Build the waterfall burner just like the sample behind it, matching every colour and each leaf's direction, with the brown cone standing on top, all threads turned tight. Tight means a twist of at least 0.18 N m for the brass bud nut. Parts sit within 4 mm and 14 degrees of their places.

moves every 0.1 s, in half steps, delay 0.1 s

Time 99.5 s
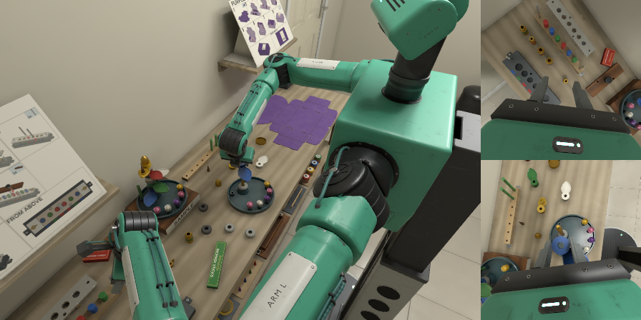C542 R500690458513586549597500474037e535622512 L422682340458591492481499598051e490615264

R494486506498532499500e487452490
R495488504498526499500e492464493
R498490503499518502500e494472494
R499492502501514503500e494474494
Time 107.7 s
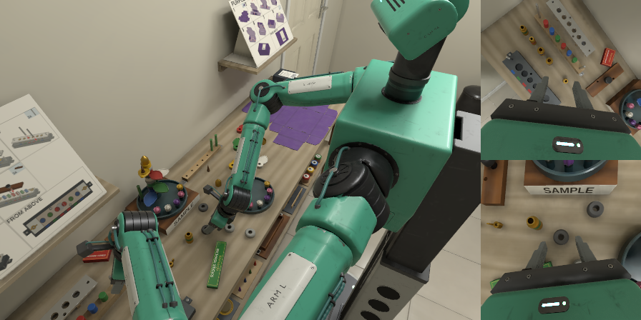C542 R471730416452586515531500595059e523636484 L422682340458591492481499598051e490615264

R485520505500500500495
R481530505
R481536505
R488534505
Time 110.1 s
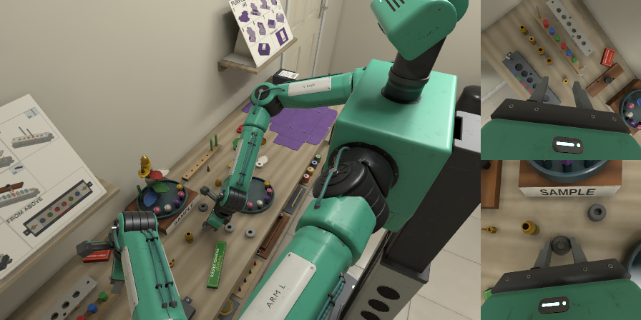C542 R469732418452586515531500595038e524638484 L422682340458591493481499598051e490615265

R567430539500508500500
R570432546500510500500
R569434552503510499500
R565434559503508499500
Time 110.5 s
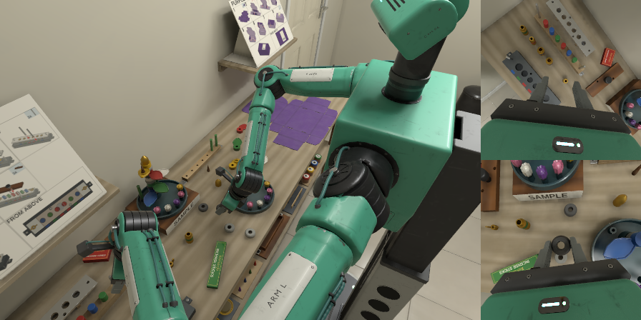C542 R483717427453586518537501593038e527629497 L422682340458591492481499598051e490615264

R560436563500508500500
R558438571500510500500e538450569
R556440575501510498500e542446566
R554440574501508498500
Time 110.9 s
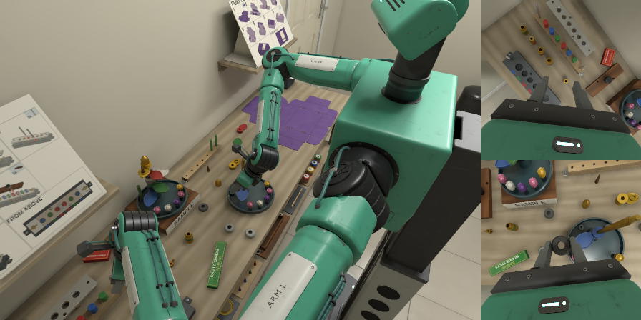C542 R495703442454586521543500590038e534619512 L422682340458591492481499598051e490615264

R552440573500508500500
R546448564500508500500
R537460552500506500500
R529470538500504500500
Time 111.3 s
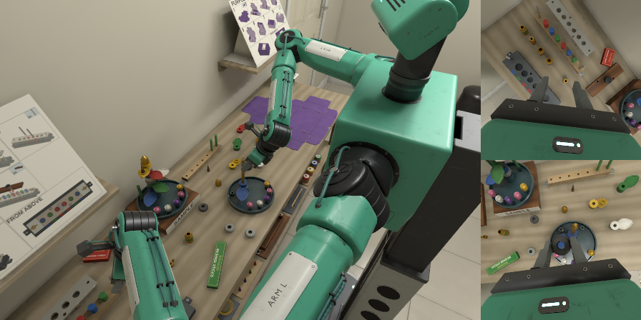C542 R505692456455586524548501588038e546608526 L422682340458591492481499598051e490615264

R522478527
R514484520501502498500
R511488513
R508492510502502501500
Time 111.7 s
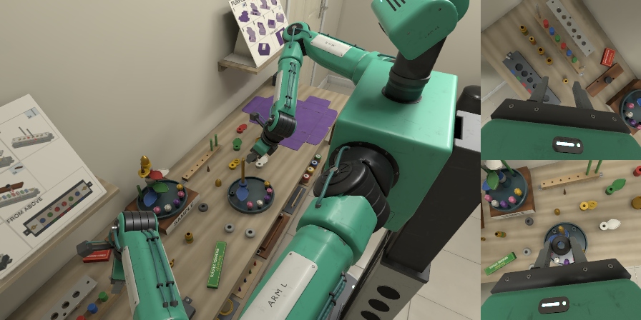C542 R509687462457587525549500587038e553604531 L422682340458591492481499598051e490615264

R506496506
hold
hold
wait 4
R491500507
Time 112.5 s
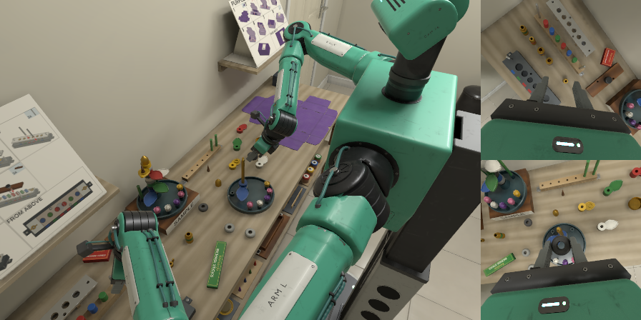C542 R510687463456586525550500587038e554603532 L422682340458591492481499598051e490615264

R476500514
R463504520
R460510521
R475518515
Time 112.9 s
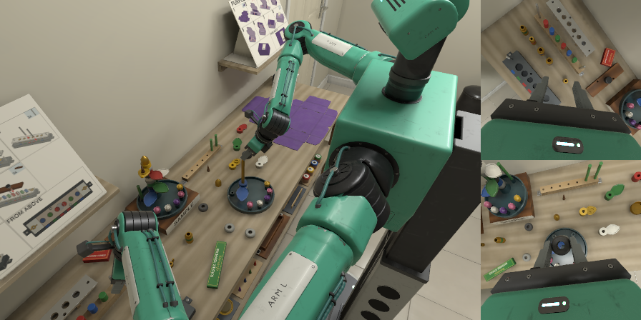C542 R503688466457586526550499587038e555603532 L422682340458591492481499598051e490615264

R491524507
R502524501
R504520500
R504522500
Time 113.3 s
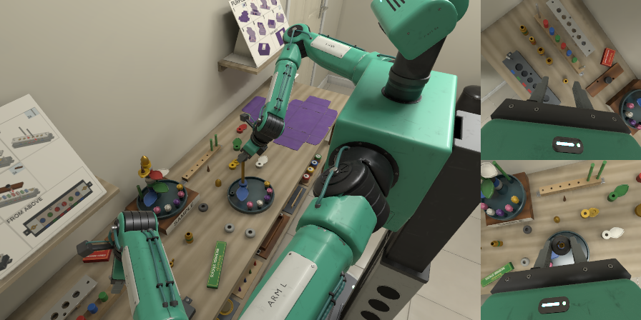C542 R501693467456586525550500587038e554606532 L422682340458591492481499598051e490615264

R502530501e492518493
R503552502e491530492
R503570502
R503580502
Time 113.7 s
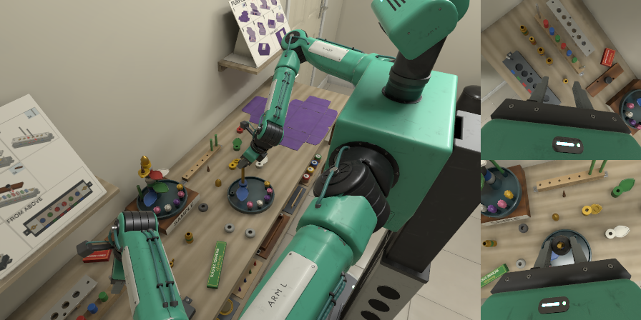C542 R501703467456586525550500587038e553610531 L422682340458591492481499598051e490615264

R504582500
R504576500
R504566500
R503546502
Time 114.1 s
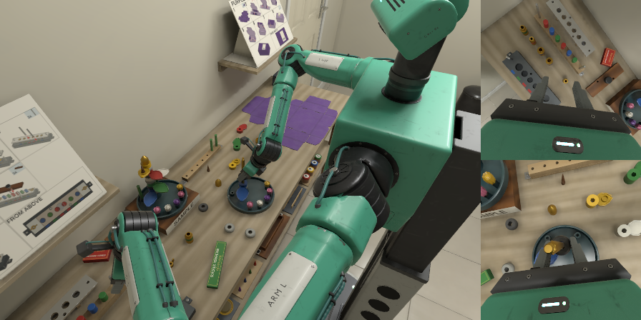C542 R501720467456586525550500587038e552623529 L422682340458591492481499598051e490615264

R504528500
R504510500
hold
R503500502
hold
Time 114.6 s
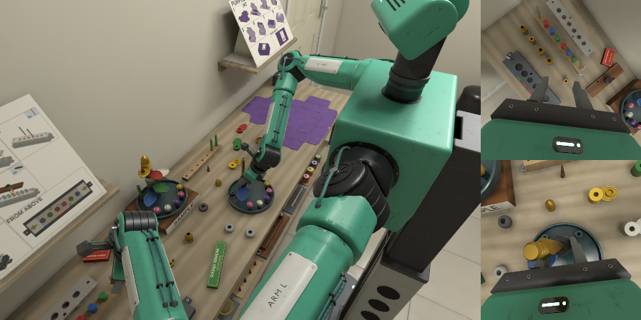C542 R501725467456586525550500587038e552628527 L422682340458591492481499598051e490615264

hold
R503500502500500500512
hold
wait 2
R505490499
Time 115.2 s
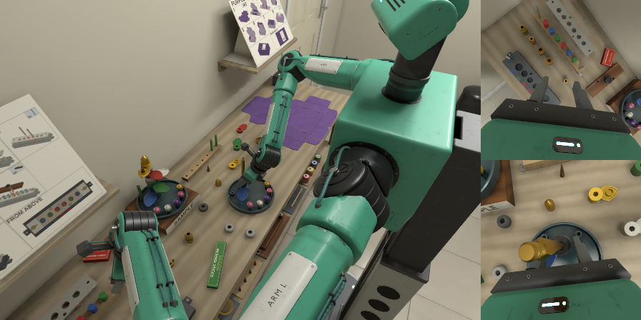C542 R501726467456586525550500587050e552628527 L422682340458591492481499598051e490615264

R510480494
R520466493
R533450491
R547454507500502500505e517468522
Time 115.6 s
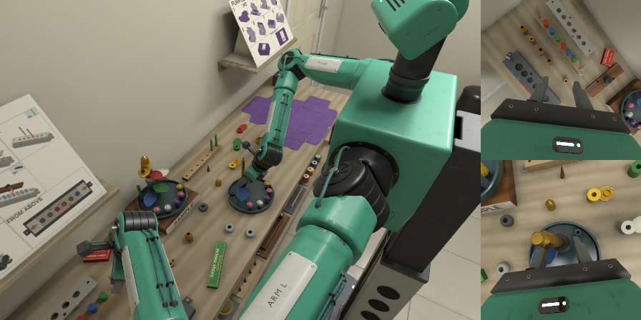C542 R503722466456586525550500587050e552626528 L422682340458591492481499598051e490615264

R560478540e558492543
R553502568e589510557
R527516588e590502553
R502518596500502500500e588502544
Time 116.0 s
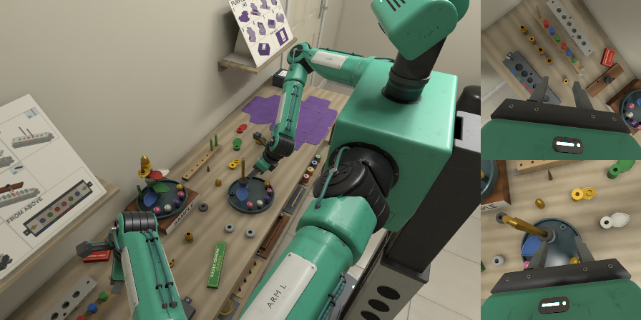C542 R513717473456586526551500586055e564624537 L422682340458591493481499598051e490615264

R481516596e571498533
R472518595500502500500
R469516596
R473516593500502500500
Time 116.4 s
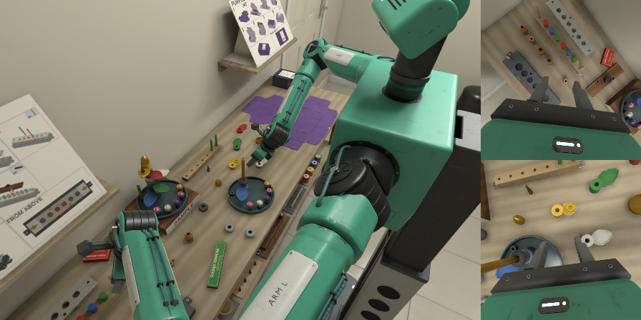C542 R510721495457586526552500586055e579623544 L422682340458591492481499598051e490615264

R474516596e531496511
R474516596e532506509
R472516595499502502500e520506505
R474514587
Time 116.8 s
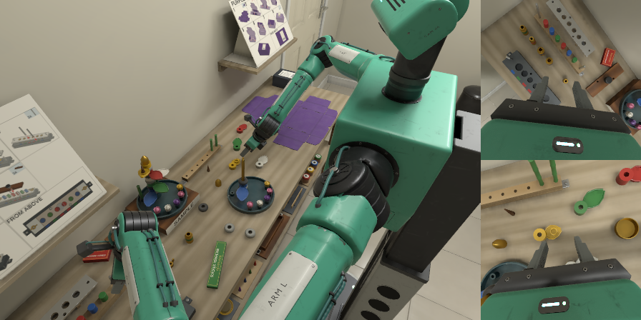C542 R503725515457587526552500585055e586622547 L422682340458591492481499598051e490615264

R478510573
R484508555502502501500
R488504540
R494504526
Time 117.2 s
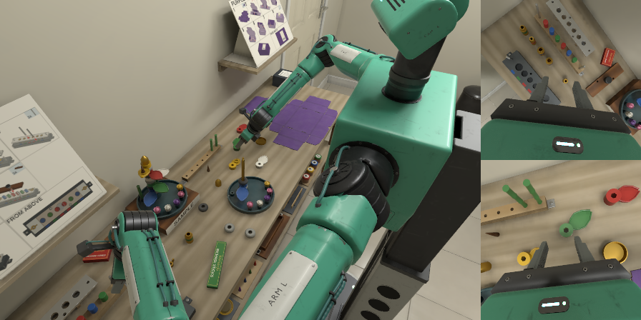C542 R498728532457586527553500585055e587621547 L422682340458591492481499598051e490615264

R496502519
R500500512
R500500507
hold
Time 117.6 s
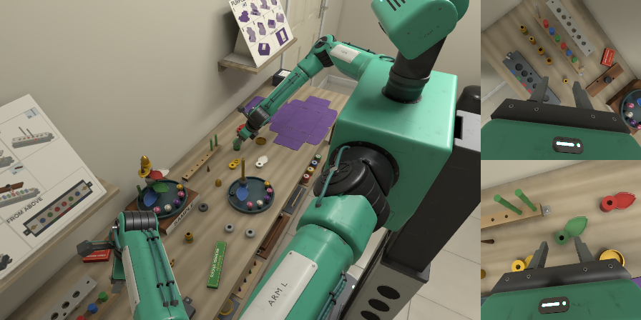C542 R497729536457586527554500584055e587621547 L422682340458591492481499598051e490615264

hold
R503498499
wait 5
R501498498
hold
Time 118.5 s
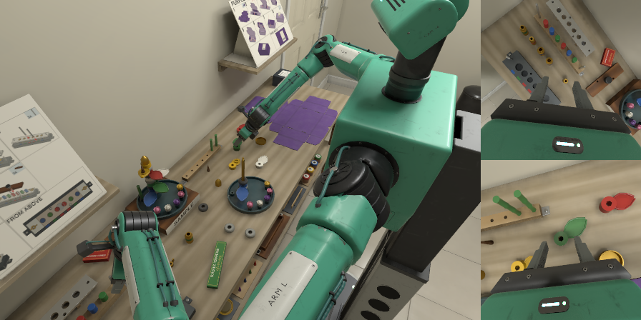C542 R496729537457586527554500584055e587621547 L422682340458591492481499598051e490615264

hold
hold
R494506506
R486516508500500500495
R482526510
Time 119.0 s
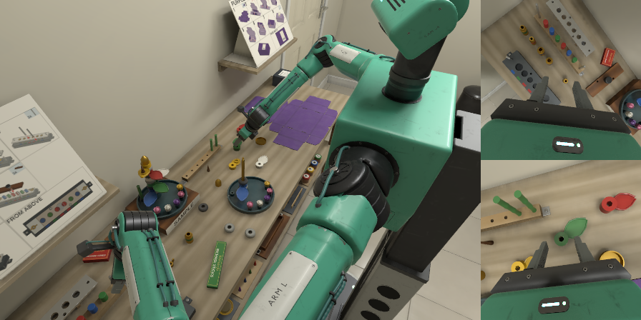C542 R496730537457586527554500584055e586621547 L422682340458591492481499598051e490615264

R482532510
R490530506
R499524502
R503514499
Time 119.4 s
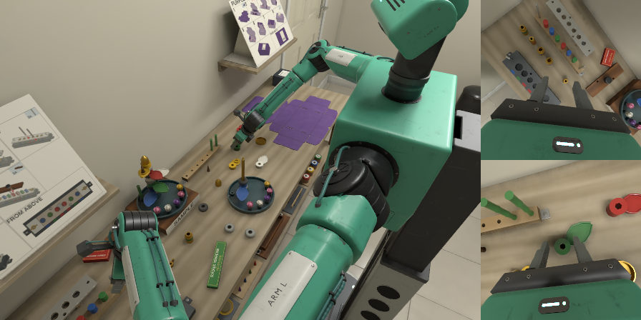C542 R492736539458586527554500584050e581625545 L422682340458591492481499598051e490615264

hold
hold
R504498500500500500460
R503498502500500500460
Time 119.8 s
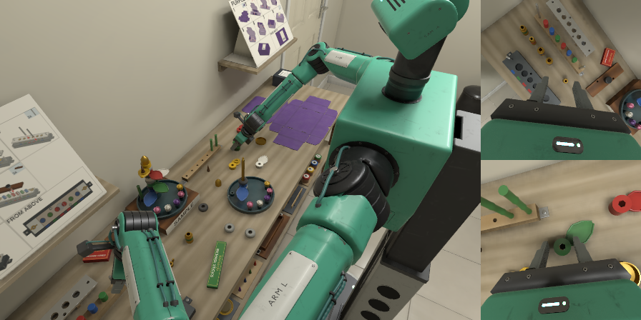C542 R492738539457586527554500584050e581627544 L422682340458591492481499598051e490615264

R502498501500500500460
R501498498500500500490
R503498499500500500490
R503498499500500500490
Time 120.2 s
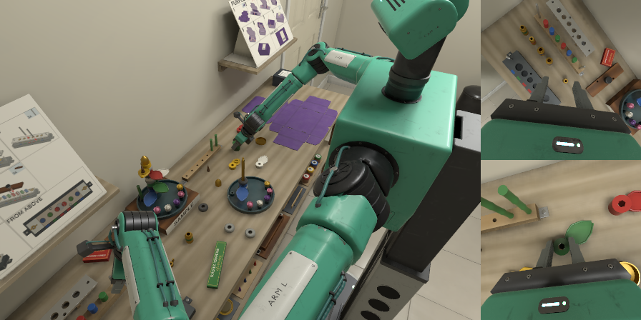C542 R492738539458586527554500584032e581627544 L422682340458591492481499598051e490615264

hold
hold
R502498501
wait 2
R503484499
R501468498499502502500
R504454489499512502500
R509450477500522500500
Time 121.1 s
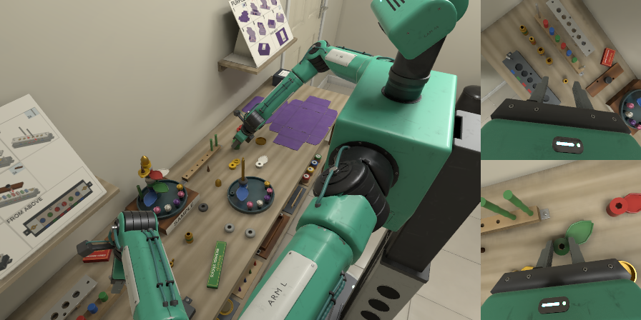C542 R492735539457586527554500584032e582625545 L422682340458591492481499598051e490615264

R511456469501530498500
R513466466501534498500
R513472461500536500500
R513472461500538500500e471498490
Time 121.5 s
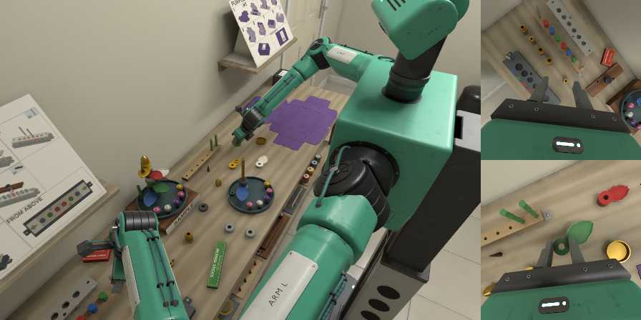C542 R494726533464586536571500571032e582623545 L422682340458591492481499598051e490615264

R515472462500538500500
R515470462500536500500
R513472461500536500500
R513472461500538500500
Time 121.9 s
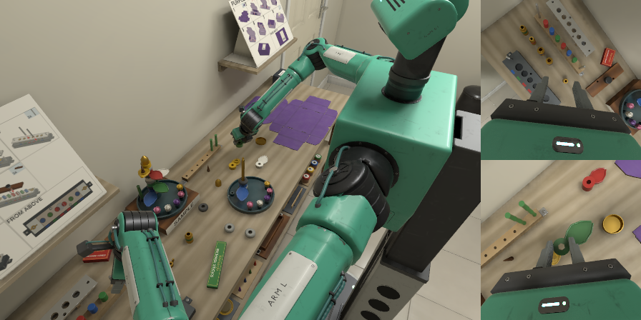C542 R497719524475586544588500548032e577623543 L422682340458591492481499598051e490615264

R514472460500536500500
R516472461500536500500
R515472462500538500500
R514470460500538500500
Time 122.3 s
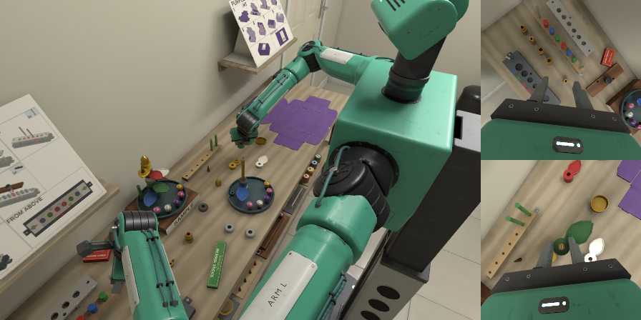C542 R499713516488586549598501522032e571624541 L422682340458591492481499598051e490615264

R514470460499536497500
R514470460499536497500
R514472460500538500500e471502483
R517472459500538500500
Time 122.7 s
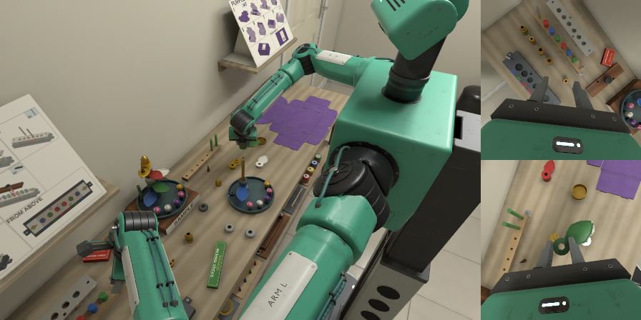C542 R502707507504586550600500494032e565625537 L422682340458591492481499598051e490615264

R515470458500536500500
R514470460500536500500
R515470458500536500500e470482485
R515472458500538500500e462460482
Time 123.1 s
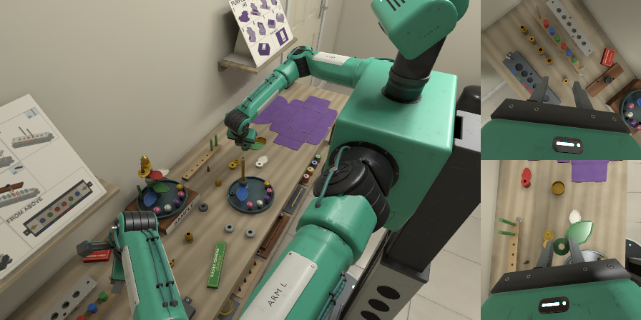C542 R505701497517586548594500466032e560626534 L422682340458591492481499598051e490615264

R514470457500538500500e462450482
R514470457498538499500e466452482
R514470457498536499500e472462484
R514470457500536500500e473466482
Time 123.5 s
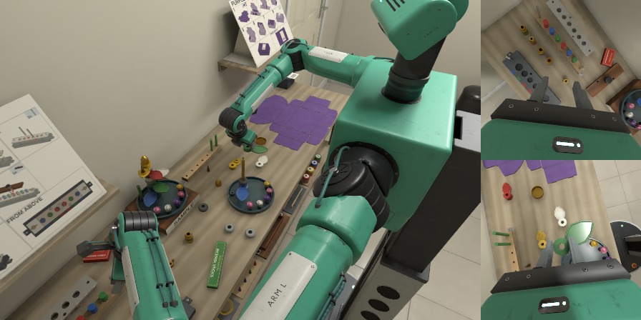C542 R508695488530586541581500441032e552617530 L422682340458591492481499598051e490615264

R514470457500538500500e480474486
R514470457500538500500
R512474463500532500500
R510480471498526499500
